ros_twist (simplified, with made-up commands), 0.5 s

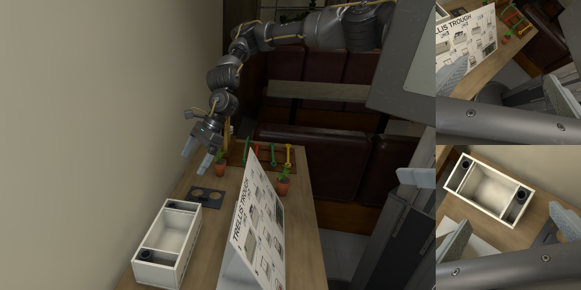R 475 -477 266, 54 -3 -84, -6 -100 0, 110. L 358 52 517, -36 -76 -54, -93 26 25, 110. Camera 768 121 695, -48 -73 -49, -84 54 0

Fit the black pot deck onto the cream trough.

right_twist: {linear: {x: -0.031, y: -0.033, z: -0.065}, angular: {x: 0.00, y: 0.04, z: 0.19}}
right_gripper: {position: 0.070}
left_twist: {linear: {x: 0.000, y: 0.000, z: 0.000}, angular: {x: 0.00, y: 0.00, z: 0.00}}
left_gripper: {position: 0.110}
